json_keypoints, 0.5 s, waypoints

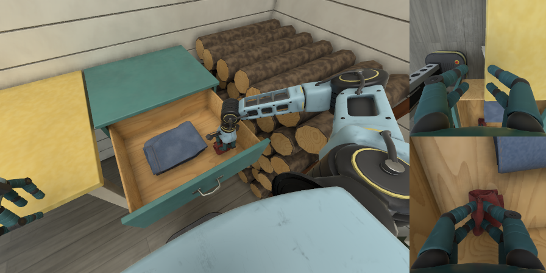R 387 -280 662, 0 -1 -100, 100 -7 0, 2, tips 19 -6 132, 19 12 132, -19 11 131, -19 -10 131. L 362 307 860, 0 0 -100, 100 0 0, 32, tips 18 25 131, 19 -24 131, -19 -24 131, -19 24 131. Base. Head -28 55. Camera 116 -34 1242, 50 -27 -82, -47 -88 0
{"right": {"points": [387.1, -279.1, 782.0, 376.1, -279.2, 661.9, 398.4, -280.7, 662.0], "thumb": [18.8, -6.1, 131.6], "index": [18.6, 12.4, 132.3], "middle": [-18.6, 10.8, 131.2], "ring": [-18.6, -10.2, 131.4]}, "left": {"points": [361.6, 307.4, 980.4, 388.3, 307.5, 860.5, 335.9, 307.4, 860.3], "thumb": [18.5, 24.5, 131.3], "index": [18.6, -24.1, 131.4], "middle": [-18.6, -24.2, 131.3], "ring": [-18.6, 24.4, 131.0]}, "base": [0.0, 0.0, 0.000], "head": [-0.488, 0.960]}

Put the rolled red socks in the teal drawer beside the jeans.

{"right": {"points": [447.2, -283.1, 776.0, 397.2, -280.5, 666.5, 416.0, -281.7, 659.7], "thumb": [18.9, 7.2, 125.1], "index": [18.6, -8.4, 122.8], "middle": [-18.6, -7.7, 122.4], "ring": [-18.6, 7.0, 123.2]}, "left": {"points": [361.6, 307.7, 980.3, 388.5, 307.6, 860.4, 335.7, 307.5, 860.2], "thumb": [18.5, 23.9, 131.5], "index": [18.6, -24.5, 131.5], "middle": [-18.6, -24.5, 131.4], "ring": [-18.6, 24.2, 131.7]}, "base": [0.0, -0.1, 0.000], "head": [-0.489, 0.960]}
